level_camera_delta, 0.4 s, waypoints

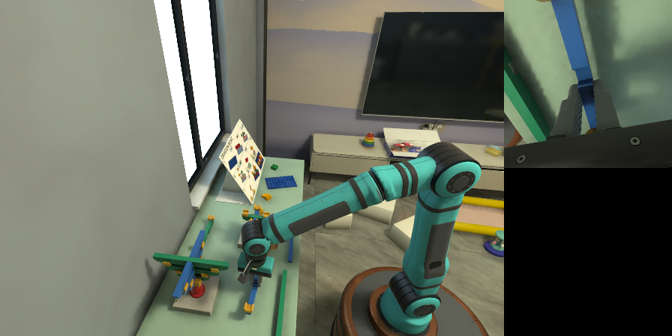R 1 850 557, 0 100 0, -97 0 24, 15. Camera 1639, -1 56 83, 100 2 0

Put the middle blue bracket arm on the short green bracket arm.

R501408535500499500493
